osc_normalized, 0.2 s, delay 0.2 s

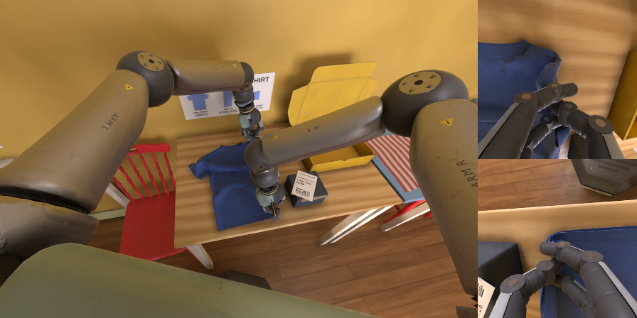R 432 -53 43, 8 -24 -97, -37 90 -25, 0, tips 0 0 141, 23 -12 139, 0 14 150, -23 -7 142. L 707 64 112, 9 -23 -97, 37 -90 25, 0, tips 0 -2 140, 23 14 139, 0 -15 150, -23 7 141. Base. Head 11 52. Camera 130 16 680, 60 12 -79, 20 -98 0

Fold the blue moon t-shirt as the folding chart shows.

[-0.004, -0.004, -0.016, 0.020, 0.004, 0.003, 1.00, 0.000, 0.000, 0.000, 0.000, 0.000, 0.000, 0.000, 0.000, 0.000, 0.000, 0.000, 0.000, -0.075, 0.082, -0.057, 0.043, 0.021, -0.001, 1.00, 0.000, 0.000, 0.000, 0.000, 0.000, 0.000, 0.000, 0.000, 0.000, 0.000, 0.000, 0.000, 0.000, 0.000, 0.000, 0.000, 0.000]
